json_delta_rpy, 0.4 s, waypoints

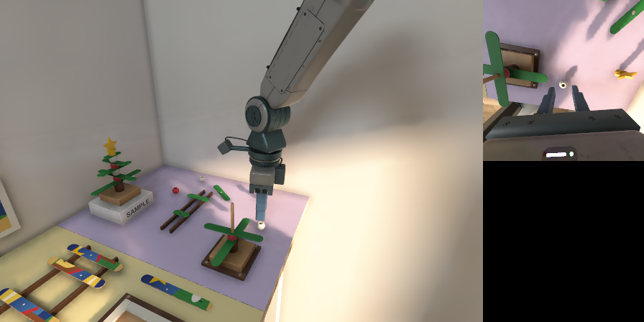R 582 8 54, 1 1 -100, 80 -60 0, 33. Camera 167 274 392, 81 -42 -40, -46 -89 1

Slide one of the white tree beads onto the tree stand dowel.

{"arm": {"position": {"x": -1.4, "y": -0.6, "z": -39.1}, "rotation": {"roll": -0.2, "pitch": 0.3, "yaw": 0.0}}}
